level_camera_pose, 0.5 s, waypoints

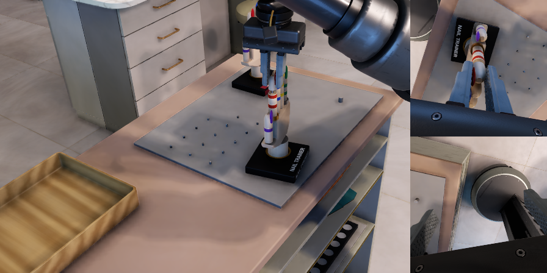R 550 448 1175, 0 100 0, 98 0 -21, 110. L 98 463 878, -3 100 1, -91 -3 42, 17. Camera 708, -5 56 83, 100 8 0
R638612544500600500598500479110 L525616469497600501409497542017

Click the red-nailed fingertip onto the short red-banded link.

L525618469497600501409497542000
